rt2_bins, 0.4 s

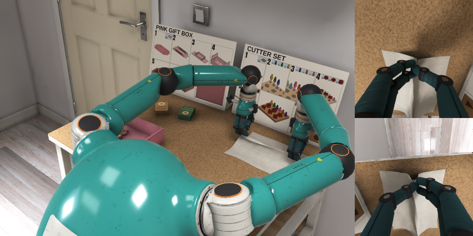R 629 -189 58, -1 0 -100, -100 5 1, 0, tips 0 -1 143, 12 13 145, -12 12 145. L 639 30 57, -1 0 -100, 100 -5 -1, 0, tips 0 5 141, 12 -4 144, -12 3 144. Base. Camera -496 -550 897, 67 53 -53, 62 -78 0

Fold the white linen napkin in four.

0 128 128 134 128 128 128 255 128 128 128 128 128 128 128 128 128 128 128 134 128 128 128 255 128 128 128 128 128 128 128 128 128 128 128 128
